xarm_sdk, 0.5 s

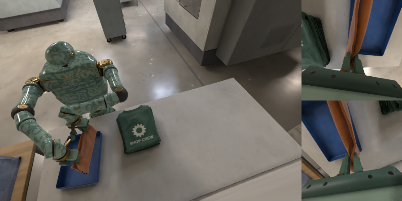R 610 -46 1048, 0 0 -100, 30 96 0, 11. L 433 8 1049, 0 -1 -100, -30 -95 1, 10. Base. Camera 957 345 1853, -60 13 -79, 30 95 -7
right.set_servo_cartesian([609.5, -45.8, 1047.6, 179.8, -0.1, 162.8])
right.set_gripper_position(82)
left.set_servo_cartesian([432.9, 8.0, 1049.4, 179.6, -0.2, -17.3])
left.set_gripper_position(76)
base.move(0.0, 0.0, 0.0)

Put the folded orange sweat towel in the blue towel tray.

right.set_servo_cartesian([607.3, -38.2, 1012.7, 179.5, 0.0, 169.9])
right.set_gripper_position(64)
left.set_servo_cartesian([424.1, -6.7, 1014.0, 179.8, -0.1, -10.2])
left.set_gripper_position(60)
base.move(0.0, -0.1, 0.0)
